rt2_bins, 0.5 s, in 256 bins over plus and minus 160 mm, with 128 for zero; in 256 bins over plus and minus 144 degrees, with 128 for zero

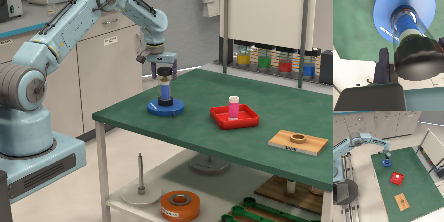R 713 62 135, 0 0 -100, 31 -95 0, 68. Base. Camera -799 -1170 762, 73 57 -37, 61 -79 -2

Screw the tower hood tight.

0 111 107 128 128 128 182 15 128 128 128
